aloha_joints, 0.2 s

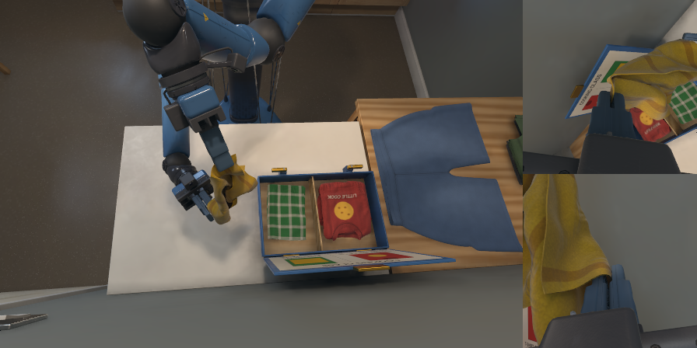R joints 1 12 59 145 -59 -141, 640 -113 329, 72 49 49, 56 -83 0, 6. L joints -45 43 96 -48 -111 -48, 589 -73 529, 66 33 -68, -61 -30 -74, 2. Torso joints 821. Base. Camera 751 -47 947, -31 9 -95, 6 100 7
[-0.784, 0.754, 1.669, -0.843, -1.936, -0.842, 0.02, 0.014, 0.207, 1.031, 2.524, -1.033, -2.458, 0.07, 0.821, 0.000, 0.000, 0.000]

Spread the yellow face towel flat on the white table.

[-0.785, 0.754, 1.670, -0.844, -1.936, -0.841, 0.00, 0.023, 0.156, 1.133, 2.470, -0.959, -2.402, 0.09, 0.821, 0.000, 0.000, 0.000]
